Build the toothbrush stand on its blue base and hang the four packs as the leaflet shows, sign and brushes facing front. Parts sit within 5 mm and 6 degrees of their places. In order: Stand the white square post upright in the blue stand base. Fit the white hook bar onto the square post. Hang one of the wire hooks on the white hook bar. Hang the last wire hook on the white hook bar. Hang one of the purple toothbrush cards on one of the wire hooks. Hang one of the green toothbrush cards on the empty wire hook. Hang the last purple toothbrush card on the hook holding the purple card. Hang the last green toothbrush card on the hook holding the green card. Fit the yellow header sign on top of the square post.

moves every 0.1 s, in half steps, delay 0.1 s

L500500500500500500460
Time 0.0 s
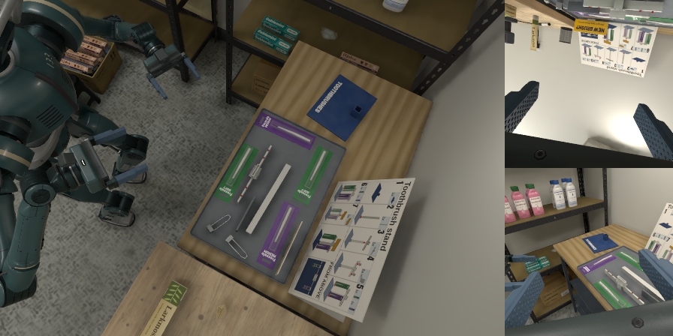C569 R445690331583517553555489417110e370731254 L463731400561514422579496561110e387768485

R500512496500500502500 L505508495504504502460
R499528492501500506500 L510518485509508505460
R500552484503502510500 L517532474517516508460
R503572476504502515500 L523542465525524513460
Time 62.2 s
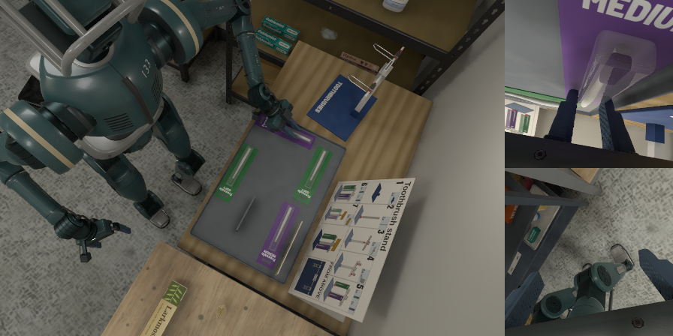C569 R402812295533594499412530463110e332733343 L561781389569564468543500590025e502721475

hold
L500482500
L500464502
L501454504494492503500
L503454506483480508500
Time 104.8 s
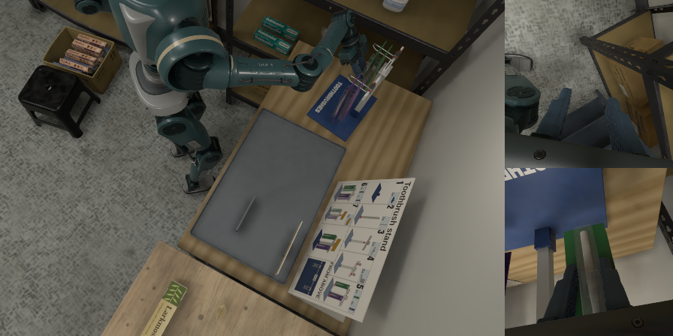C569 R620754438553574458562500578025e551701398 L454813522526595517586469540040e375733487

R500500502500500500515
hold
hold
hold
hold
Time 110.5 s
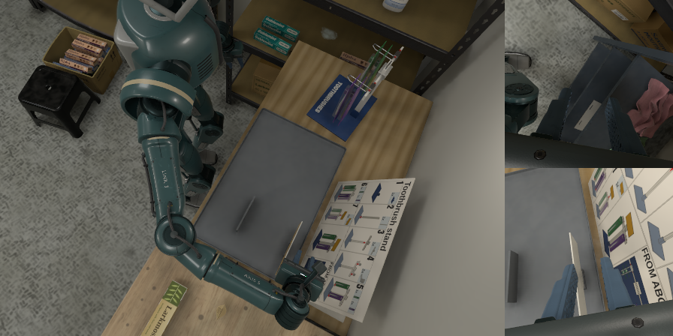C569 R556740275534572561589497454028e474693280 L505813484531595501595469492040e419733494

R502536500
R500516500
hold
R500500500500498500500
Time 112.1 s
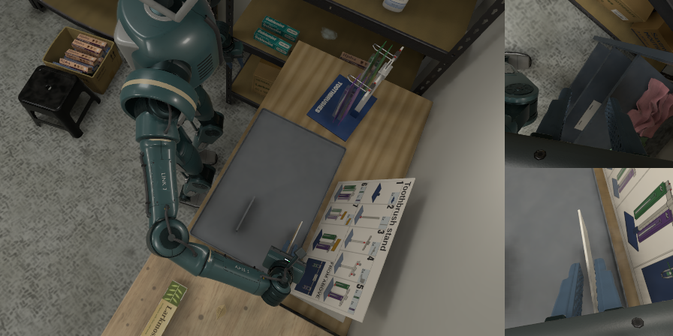C569 R551764285535571561589496454015e467698280 L505813484531595501595469491040e419733494

R500506500
hold
R500500500500500500493
hold
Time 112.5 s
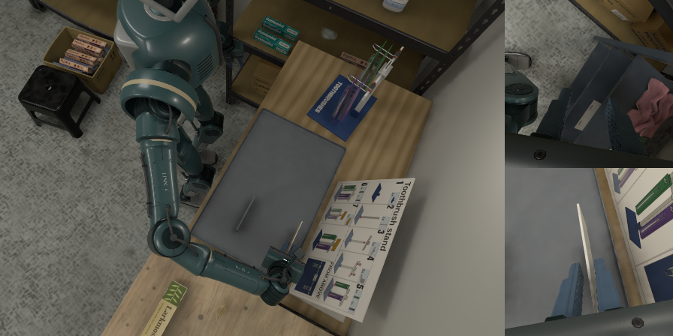C569 R551766285535571561589496454015e468698280 L505813484531595501595469491040e419733494

hold
R500500500500500500497
hold
hold
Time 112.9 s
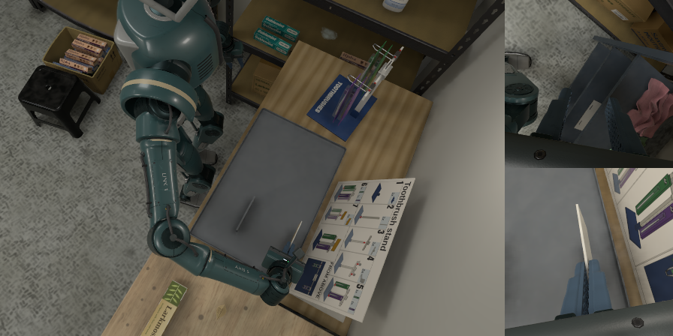C569 R551766285535571561589495454002e468698280 L505813484531595501595469491040e419733494

hold
R500500500500500500497
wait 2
R500482500
R502462502
R505440509
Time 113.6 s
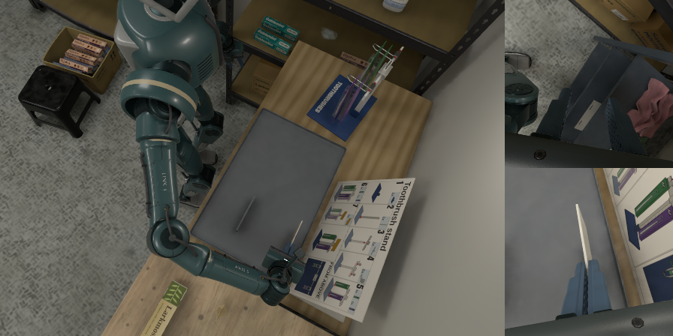C569 R551762285535571561589495454002e466697279 L505813484531595501595469491040e419733494

R513424522
R529418546
R542418568500502500500
R550418581498510498500
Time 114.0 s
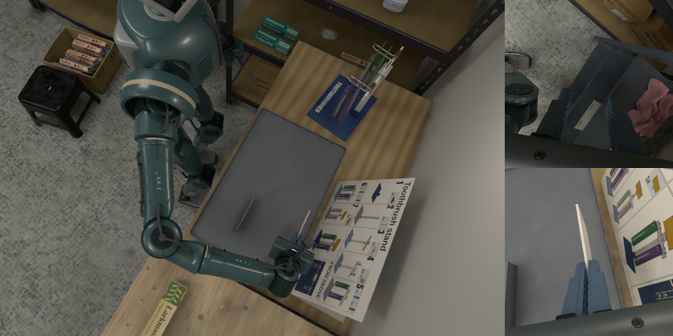C569 R557745294535572560588495453002e465693279 L505813484531595501595469491040e419733494

R552424587497516496500
R551428589499518496500
R553430591498518498500e530488504
R553432593498516498500e540484505
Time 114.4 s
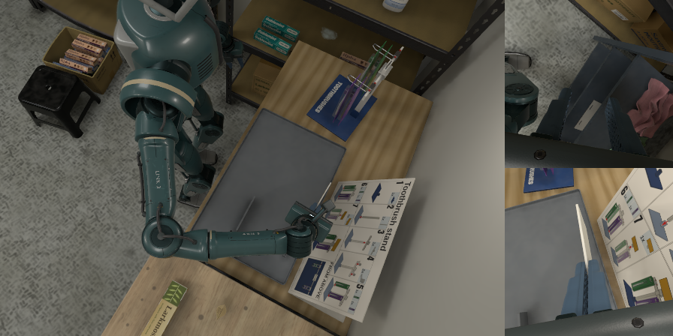C569 R568729313544572554582493443002e469690279 L505813484531595501595469492040e419733494

R553434593500514498500e553490511
R551438593500514498500e557496513
R551440595500514496500e564490518
R550440599500512496500e573488525
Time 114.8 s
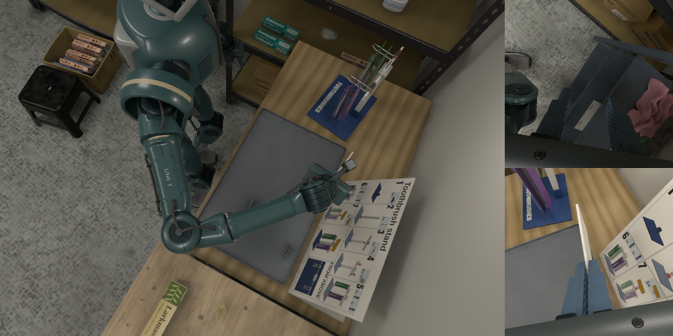C569 R579716334550571549576491435002e481688282 L505813484531595501595469491040e419733494

R550440599500510496500e579482532
R550444601500508496500e580478538
R548446601502506496500e575476544
R547446605505504495500
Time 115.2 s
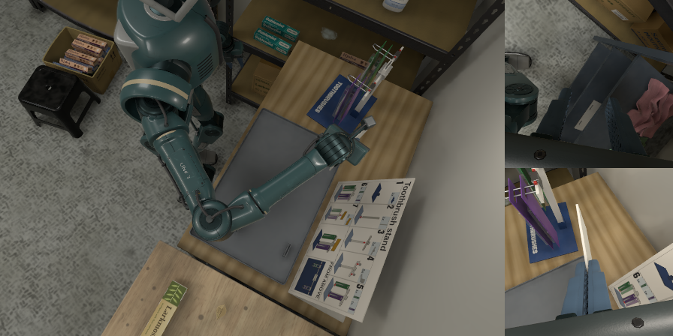C569 R590703355555570546572489431002e499684290 L505813484531595501595469491040e419733494

R547448605507502495500
R547448609508500497500
R545450608508498497500
R542454612511494495500
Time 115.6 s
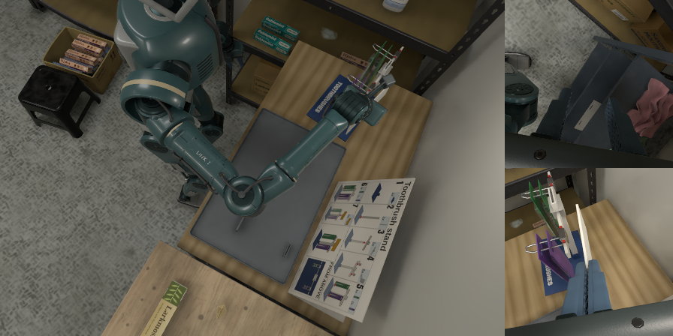C569 R600692378556566550571491431002e515679304 L505813484531595501595469491040e419733494

R542454614515492496500
R542458614516490498500
R540464614514490498500
R534476603512490499500
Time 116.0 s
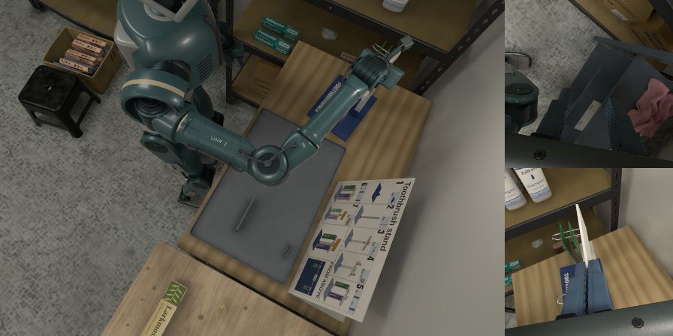C569 R609684403553560560576497435002e527676323 L505813484531595501595469491040e419733494

R526486582512492499500
R516504552508494499500
R508516529504496499500
R504512513
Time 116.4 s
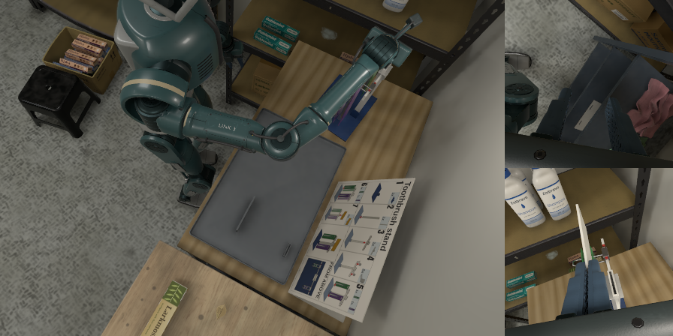C569 R613683416550556566579501439002e531678333 L505813484531595501595469492040e419733494

R502506502502500500500
hold
hold
R507496489500500496500
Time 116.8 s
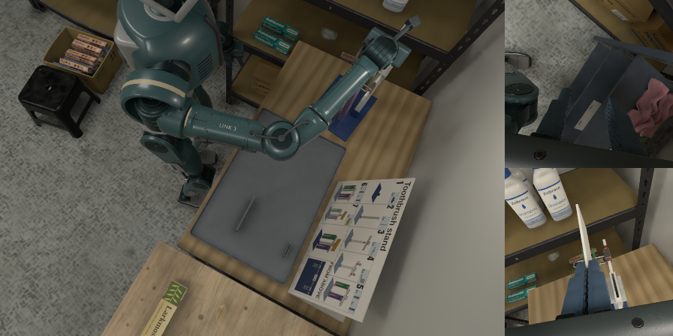C569 R613684416550555566579501439002e531678334 L505813484531595501595469491040e419733494

R517496478499502494500
R521500476501502494500
R518504482
R511508489
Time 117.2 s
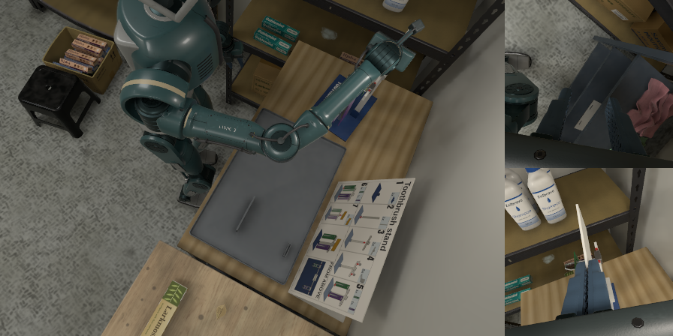C569 R617684412553553566579499438002e531679332 L505813484531595501595469491040e419733494

R504510497
R502510500
R502510500
hold
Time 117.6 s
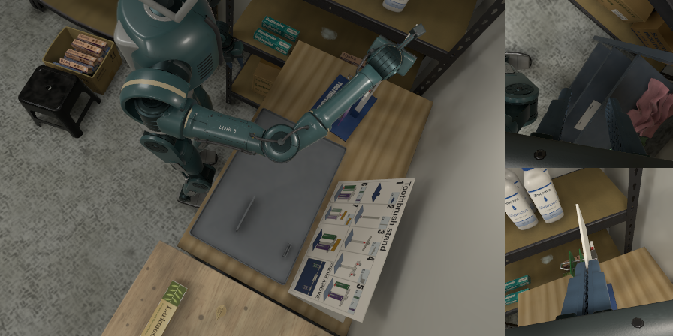C569 R617686412553553566579499438002e531680332 L505813484531595501595469491040e419733494

hold
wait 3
R500504500
R500508500
R500512500
